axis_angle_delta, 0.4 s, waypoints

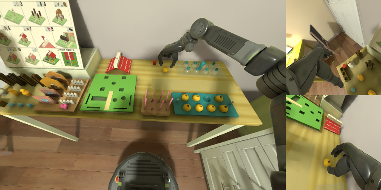R 647 -119 855, 0 0 -100, 41 91 0, 42, tips 15 18 124, 24 76 126, 6 76 126, -10 40 66, -21 39 60. L 417 723 957, 0 0 -100, -8 -100 0, 96, tips 15 12 123, 21 -106 124, 4 -106 125, -13 -107 122, -28 -104 102. Base. Camera 165 4 1237, 57 2 -82, 2 -100 0

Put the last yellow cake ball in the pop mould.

right position: 0.0 0.0 -2.6; rotation: -0.01 0.22 -0.98 0.3; gripper: 4.2; thumb: 0.0 0.0 0.0; index: 0.0 0.0 0.0; middle: 0.0 0.0 0.0; ring: 0.0 0.0 0.0; little: 0.1 0.0 0.0
left position: 0.0 0.0 0.0
base: 0.0 0.1 0.0
